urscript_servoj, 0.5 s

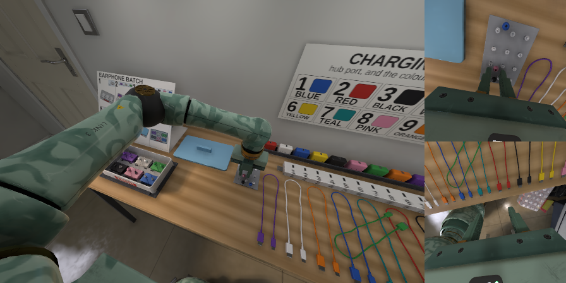R joints 121 108 -95 135 140 -128 74, 304 -439 931, 1 0 -100, 0 -100 0, 56. L joints 103 10 -107 84 116 -87 98, 521 12 790, 0 0 -100, -1 -100 0, 18. Torso joints 219. Base. Camera 196 27 1255, 67 24 -70, 34 -94 0
servoj([2.1191, 1.8776, -1.6495, 2.3648, 2.4484, -2.2278, 1.2934]) # right
rq_move(125) # right
servoj([1.7900, 0.1775, -1.8641, 1.4679, 2.0239, -1.5130, 1.7191]) # left
rq_move(212) # left
set_torso([0.219])
set_base([0.000, 0.000, 0.0000])

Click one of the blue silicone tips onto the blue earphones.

servoj([2.1190, 1.8748, -1.6506, 2.3620, 2.4477, -2.2270, 1.2927]) # right
servoj([1.7645, 0.1693, -1.8703, 1.4491, 1.9974, -1.4954, 1.7097]) # left
